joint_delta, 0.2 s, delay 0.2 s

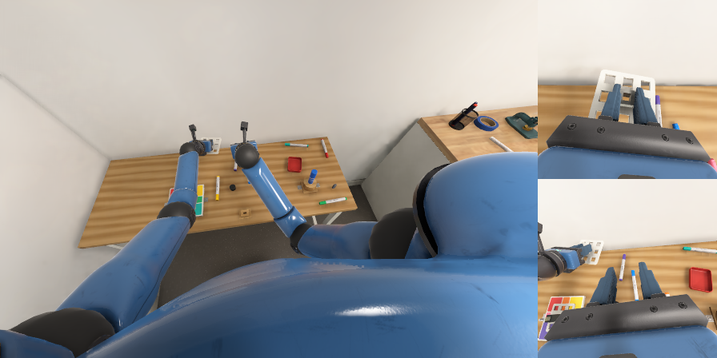R joints -25 14 110 -21 -76 -159, 623 -49 291, 78 -1 -62, -1 -100 0, 40. L joints -5 38 46 17 -35 158, 812 115 159, 75 -23 -62, -30 -95 0, 25. Torso joints 782. Base. Camera 96 -18 872, 50 -14 -86, -27 -96 0

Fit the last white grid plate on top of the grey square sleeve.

R500500501500499500500 L505461575492464509475
